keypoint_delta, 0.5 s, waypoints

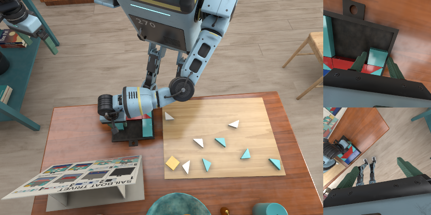R -450 510 516, 0 100 0, -91 0 41, 110. L -238 892 358, 0 100 0, -100 0 -7, 59. Camera 918, -2 89 45, 100 2 0

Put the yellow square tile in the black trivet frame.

R500500500 L508475496504499501495499499
